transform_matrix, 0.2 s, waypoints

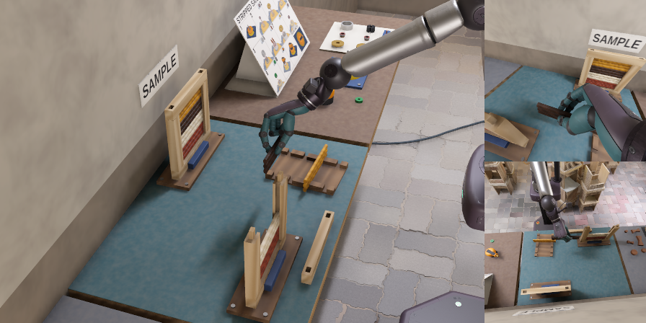R 619 206 1053, 2 51 -86, 100 -4 0, 5, tips 16 37 124, 24 57 125, 6 56 125, -10 40 60, -20 38 55. Base. Camera 221 1467 1999, 29 -75 -60, -94 -34 -2
matrix: 0.035 0.999 0.016 0.619 0.858 -0.038 0.512 0.206 0.512 -0.004 -0.859 1.053; gripper: 0.005; thumb: 0.016 0.037 0.124; index: 0.024 0.057 0.125; middle: 0.006 0.056 0.125; ring: -0.010 0.040 0.060; little: -0.020 0.038 0.055
base: 0.000 0.000 0.000

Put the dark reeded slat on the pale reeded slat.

matrix: 0.057 0.998 0.034 0.595 0.857 -0.067 0.512 0.309 0.513 0.000 -0.858 1.106; gripper: 0.000; thumb: 0.017 0.055 0.117; index: 0.022 0.048 0.122; middle: 0.006 0.046 0.121; ring: -0.010 0.040 0.059
base: 0.000 0.001 0.000
